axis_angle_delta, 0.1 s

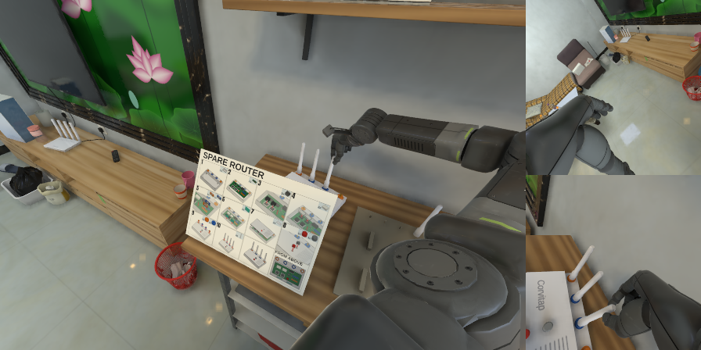R 375 -650 181, 3 -1 -100, 80 -60 3, 2, tips 17 35 124, 16 59 126, 6 45 70, -10 42 62, -22 40 57. L 295 417 426, 0 0 -100, -98 -17 0, 96, tips 15 12 123, 21 -106 124, 4 -106 125, -13 -107 122, -28 -104 102. Base. Head -39 40. Camera 65 -55 639, 58 -48 -66, -63 -77 1

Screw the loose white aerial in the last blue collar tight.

right position: 0.1 0.1 0.0; gripper: 0.8; thumb: -0.1 -0.4 0.0; index: 0.1 0.4 0.0; middle: 0.0 0.0 0.0; ring: 0.0 0.0 0.0; little: 0.0 0.0 0.0
left position: 0.0 0.0 0.0; rotation: -0.84 0.52 -0.18 0.1
base: 0.0 0.0 0.0
